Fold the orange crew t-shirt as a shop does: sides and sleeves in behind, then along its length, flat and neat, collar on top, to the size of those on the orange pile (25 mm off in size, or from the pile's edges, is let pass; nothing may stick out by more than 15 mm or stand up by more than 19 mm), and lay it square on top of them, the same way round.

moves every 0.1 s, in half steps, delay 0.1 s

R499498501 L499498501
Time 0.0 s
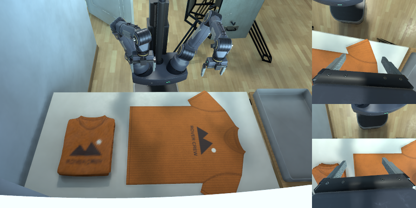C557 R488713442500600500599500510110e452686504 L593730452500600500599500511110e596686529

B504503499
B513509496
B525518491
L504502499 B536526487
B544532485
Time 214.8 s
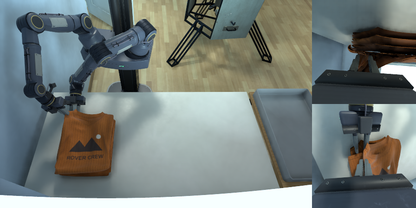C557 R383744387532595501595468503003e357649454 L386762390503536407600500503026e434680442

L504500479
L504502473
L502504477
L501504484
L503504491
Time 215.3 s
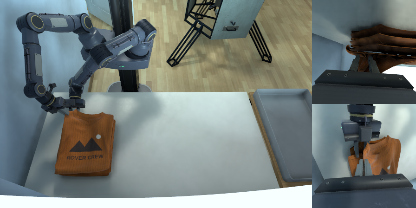C557 R383744387531595501595468503003e357649454 L386763385503536407600500503026e434681441

L501504499
L501502501
hold
L501498501500500500495
hold
L504498501
hold
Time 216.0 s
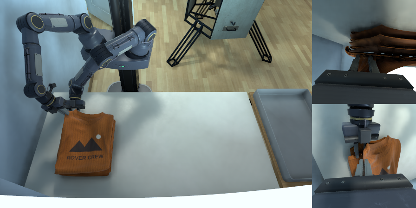C557 R383744387531595501595468503003e357649454 L386764384503536407600500503026e435682441

hold
L501498501
L501498501500500500496
hold
hold
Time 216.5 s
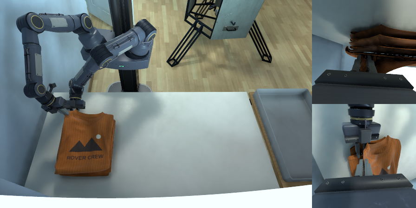C557 R383744387532595501595468503003e357649454 L386764384503536407600500503017e435682441

hold
L503498503499500501496
hold
hold
hold
L503498500500500500493
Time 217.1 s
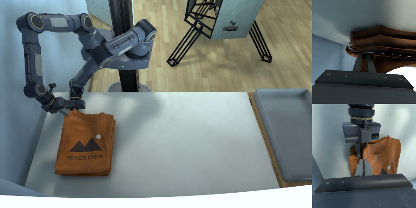C557 R383744387532595501595468503003e357649454 L386764384503536407600500503013e435682441

L504498501500500500493
L504498501500500500495
hold
hold
hold
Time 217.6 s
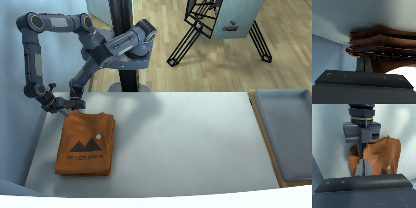C557 R383744387531595501595468503003e357649454 L386764384503536407600500503002e435682441

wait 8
L504496501
L510494501
L513494501
L514494503
L516494501
L516496501
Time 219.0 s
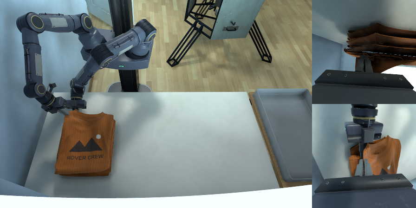C557 R383744387532595501595468503003e357649454 L388763384503536407600500503002e436681440

L518498501
L518498501
L518498501
L518498501
L518498501
